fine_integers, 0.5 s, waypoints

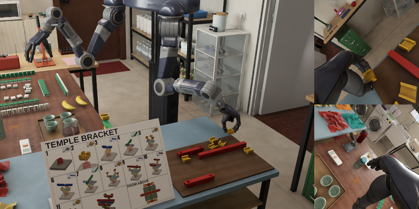R 521 -280 319, 0 0 -100, 100 0 0, 96, tips 15 -12 123, 21 106 124, 4 106 125, -13 107 122, -28 104 102. L 67 588 56, 0 0 -100, 82 -57 0, 25, tips 15 -27 124, 23 -67 125, 6 -67 125, -10 -41 57, -21 -40 52. Base. Camera 1340 1281 837, -67 -61 -42, -68 73 1
52058,-28013,31880,-22207,-22202,19,9600,1495,-1196,12309,2112,10564,12424,394,10618,12530,-1255,10668,12163,-2816,10435,10223,6715,58783,5555,-27846,-14513,61,2505,1531,-2690,12412,2335,-6721,12519,590,-6668,12523,-972,-4083,5727,-2141,-4046,5243,0,0,0

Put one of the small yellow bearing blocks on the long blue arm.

52063,-28072,31859,-22200,-22195,21,9600,1493,-1193,12310,2112,10562,12425,393,10616,12531,-1256,10666,12164,-2816,10434,10224,15658,53981,10375,-29254,-11587,119,1015,1662,-4238,11977,2276,-6023,12332,546,-5805,12238,-1065,-4255,5553,-2141,-4146,5143,10,2,1
